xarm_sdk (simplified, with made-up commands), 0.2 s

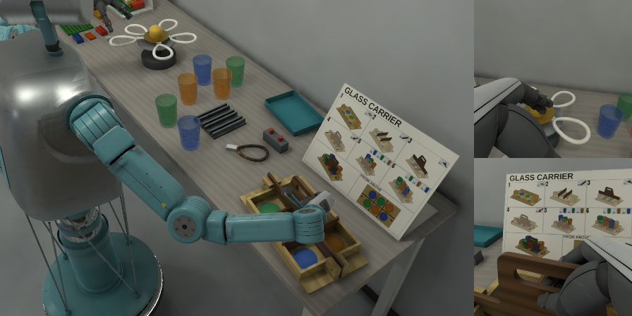R 485 -557 128, 13 68 -73, 99 -16 3, 3, tips 15 37 124, 21 55 125, 5 56 124. L 428 398 274, 33 -58 -74, -87 -50 0, 96, tips 15 12 123, 21 -106 124, 4 -106 125. Base. Camera -161 -1088 1086, 43 57 -70, 80 -60 1
right.set_servo_cartesian([485.0, -556.6, 127.8, 177.9, -43.5, 82.2])
right.set_gripper_position(30)
right.move_thumb(14.9, 36.9, 124.1)
right.move_index(21.0, 54.8, 124.8)
right.move_middle(4.6, 55.6, 124.4)
left.set_servo_cartesian([428.4, 398.0, 274.0, 179.9, -41.9, -60.1])
left.set_gripper_position(850)
left.move_thumb(15.1, 11.9, 123.1)
left.move_index(21.2, -105.6, 124.3)
left.move_middle(4.1, -106.2, 125.3)
base.move(0.0, 0.0, 0.0)

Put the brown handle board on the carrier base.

right.set_servo_cartesian([485.4, -556.3, 127.1, 177.8, -43.4, 82.3])
right.set_gripper_position(0)
right.move_thumb(15.0, 47.7, 120.7)
right.move_index(20.5, 46.7, 122.1)
right.move_middle(4.7, 53.0, 123.3)
left.set_servo_cartesian([428.3, 398.2, 273.8, 179.9, -41.9, -60.1])
base.move(0.0, 0.1, 0.0)
